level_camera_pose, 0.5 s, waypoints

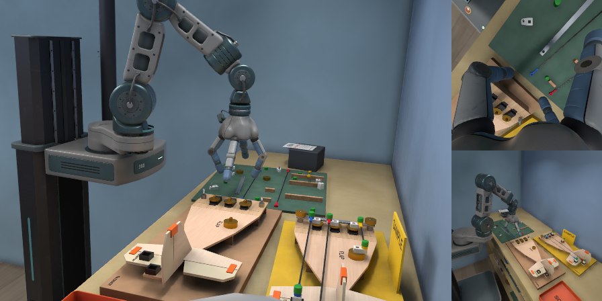R 45 352 1210, 0 100 0, 97 0 -23, 76, tips 0 -45 154, 124 0 138, 0 50 158, -124 0 138. Base. Camera 1254, 1 24 97, 100 -4 0
R511588552500600500597500477076t500500500i500500500m500500500r500500500 B500500500

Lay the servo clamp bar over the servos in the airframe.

R513594567500600500598500479035t500521473m500477470
